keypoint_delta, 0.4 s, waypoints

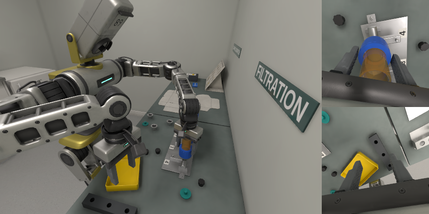R -98 351 287, 0 100 0, -55 0 -84, 55. L 117 473 511, 0 100 0, -76 0 65, 66. Base. Camera 594, 1 46 89, 100 -1 0

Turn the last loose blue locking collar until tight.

R500499501500501499500501499 L501500499480499426517499574 B500500500
